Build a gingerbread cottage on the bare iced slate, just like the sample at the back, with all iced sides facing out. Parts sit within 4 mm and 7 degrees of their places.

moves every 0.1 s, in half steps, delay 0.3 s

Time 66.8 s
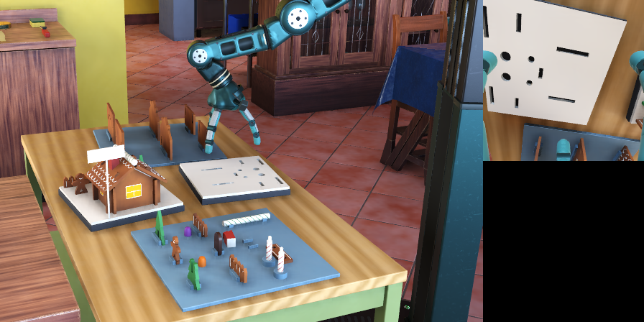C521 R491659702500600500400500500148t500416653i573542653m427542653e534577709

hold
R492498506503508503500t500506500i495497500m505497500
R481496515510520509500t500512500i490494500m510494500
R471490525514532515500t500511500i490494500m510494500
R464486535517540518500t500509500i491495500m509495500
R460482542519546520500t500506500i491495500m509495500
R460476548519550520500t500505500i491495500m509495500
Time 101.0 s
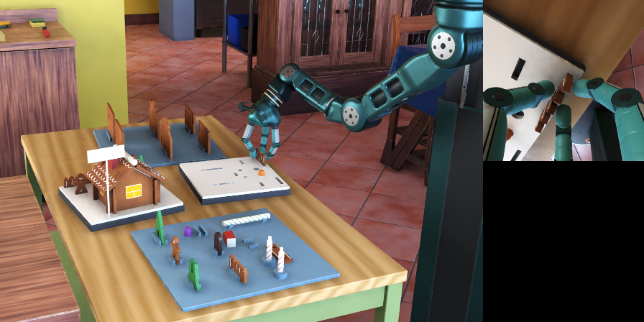C521 R516684743492600497594509533025t500480652i518510653m482510653e581639702

R490444472
R480446448498498501500
R474452427
R470462415499496502500
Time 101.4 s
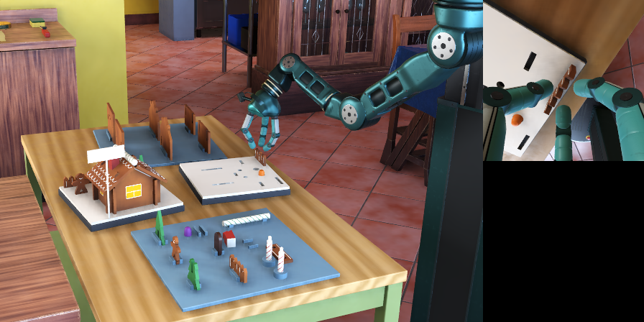C521 R516675741492600497594509533027t500478652i519511653m481511653e580638702

R468472408499494504500
R466482406497494503500
R466488406497496503500
R467496404497496503500
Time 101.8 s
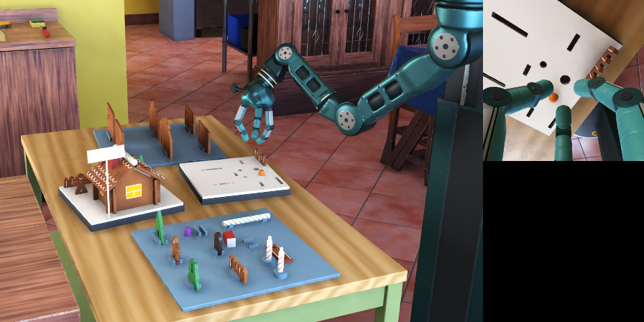C521 R509665725490599496593511535027t500478652i519511653m481511653e577639697

R465500403496494505500
R465502403498494506500
R466506406499494504500
R467508404497494503500
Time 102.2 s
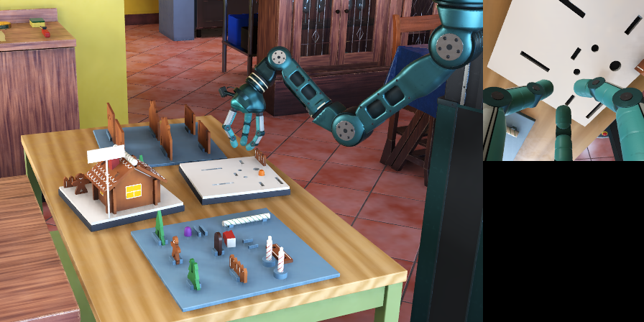C521 R502663704487599494591514538027t500478652i519511653m481511653e574643687

R466510406496494505500
R466514406498494506500
R466516406498494506500
R466518406498494506500
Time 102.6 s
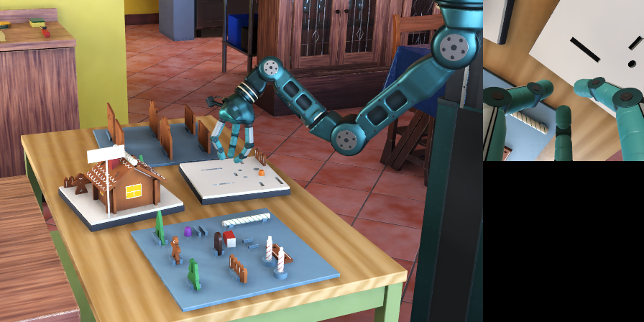C521 R494664683485599492589517542027t500478652i519511653m481511653e571645676

R466520406499496504500
R466522406497496503500
R466524408496494505500
R465526410498494506500
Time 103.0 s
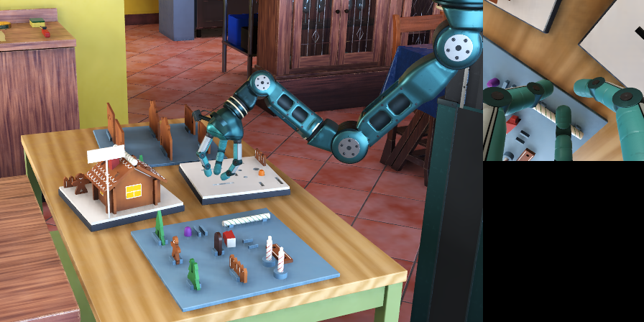C521 R486668662482598490587521546027t500478652i519511653m481511653e570646666

R464528412498496506500
R468532415499496504500
R469534424499498504500
R476528442499498504500
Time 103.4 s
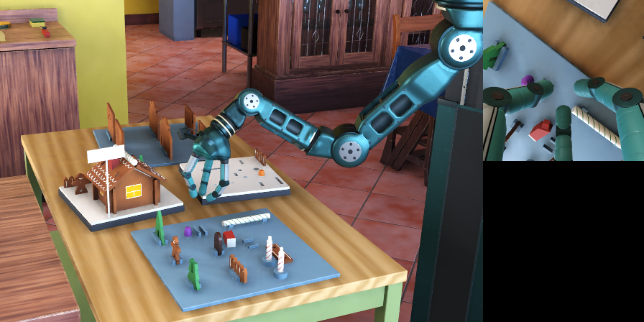C521 R478674642479597488584524549027t500478652i519511653m481511653e567645657

R484522464
R491510483
hold
hold
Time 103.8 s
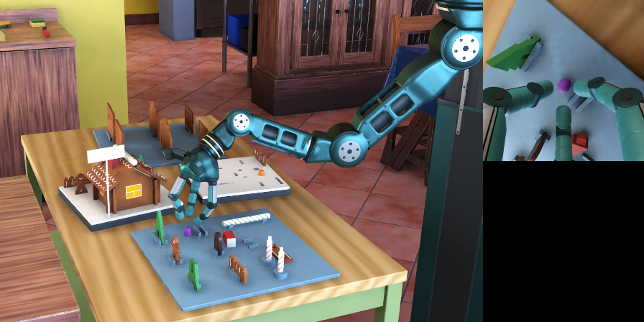C521 R472681627478597487583525550027t500478652i519511653m481511653e564642650

hold
R498514499
R494528498
R495532496
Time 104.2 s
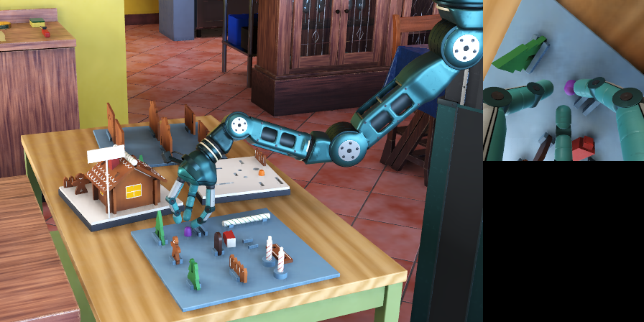C521 R471681625478597487583526550027t500478652i519511653m481511653e563642648

R495524496
R497514497
hold
hold
